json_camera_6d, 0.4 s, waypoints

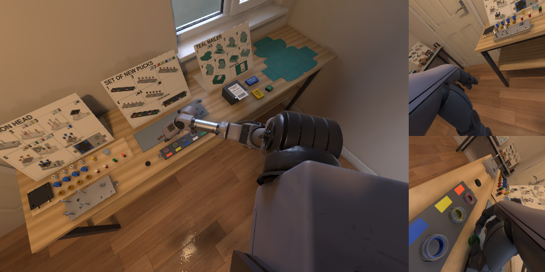R -191 2 948, -18 20 96, -82 51 -26, 7, tips 15 30 108, 22 60 110, 5 44 68, -12 41 61, -27 38 55. L -233 591 463, 0 45 89, 97 22 -11, 96, tips 15 12 123, 26 -105 124, 5 -106 125, -16 -106 122, -40 -102 103. Base. Camera 865, 0 -45 -89
{"right": {"position": [-0.191, 0.002, 0.948], "rotation": [0.542, 0.838, -0.069, -0.820, 0.509, -0.261], "gripper": 0.007, "thumb": [0.015, 0.030, 0.108], "index": [0.022, 0.060, 0.110], "middle": [0.005, 0.044, 0.068], "ring": [-0.012, 0.041, 0.061], "little": [-0.027, 0.038, 0.055]}, "left": {"position": [-0.233, 0.591, 0.463], "rotation": [0.250, -0.866, 0.432, 0.968, 0.224, -0.112], "gripper": 0.096, "thumb": [0.015, 0.012, 0.123], "index": [0.026, -0.105, 0.124], "middle": [0.005, -0.106, 0.125], "ring": [-0.016, -0.106, 0.122], "little": [-0.040, -0.102, 0.103]}, "base": [0.000, 0.000, 0.000]}

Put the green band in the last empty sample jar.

{"right": {"position": [-0.127, -0.030, 0.929], "rotation": [0.216, 0.958, -0.187, -0.973, 0.196, -0.119], "gripper": 0.000, "thumb": [0.016, 0.033, 0.107], "index": [0.022, 0.056, 0.108], "middle": [0.005, 0.044, 0.069], "ring": [-0.011, 0.041, 0.061], "little": [-0.027, 0.039, 0.055]}, "left": {"position": [-0.233, 0.591, 0.463], "rotation": [0.250, -0.866, 0.432, 0.968, 0.224, -0.112], "gripper": 0.096, "thumb": [0.015, 0.012, 0.123], "index": [0.026, -0.105, 0.124], "middle": [0.005, -0.106, 0.125], "ring": [-0.016, -0.106, 0.122], "little": [-0.040, -0.102, 0.103]}, "base": [0.000, 0.000, 0.000]}
